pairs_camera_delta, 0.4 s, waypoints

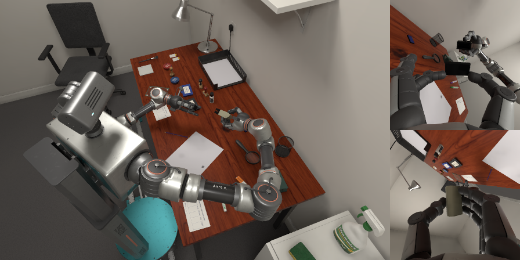R 168 -67 1239, -50 -28 82, -43 90 4, 25, tips 0 -23 145, 23 15 146, 0 19 145, -23 18 146. L -4 -116 1334, 90 35 -26, -25 -7 -96, 39, tips 0 33 130, 23 -79 145, 0 -24 130, -23 -78 145. Base. Camera 1203, -5 -61 -79

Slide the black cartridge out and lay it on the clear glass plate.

R: grip=-15 thumb thumb_x=+0 thumb_y=+28 thumb_z=-12 index index_x=+0 index_y=-14 index_z=-5 middle middle_x=+0 middle_y=-16 middle_z=-7 ring ring_x=+0 ring_y=-17 ring_z=-6 | L: position x=-72 y=-62 z=+84 rotation rx=+15.7 ry=-19.0 rz=+14.0 grip=-15 thumb thumb_x=+0 thumb_y=-13 thumb_z=-5 index index_x=+0 index_y=+0 index_z=+0 middle middle_x=+0 middle_y=+19 middle_z=-9 ring ring_x=+0 ring_y=+0 ring_z=+0 | base forward=+0 left=+0 turn_left=+0.0
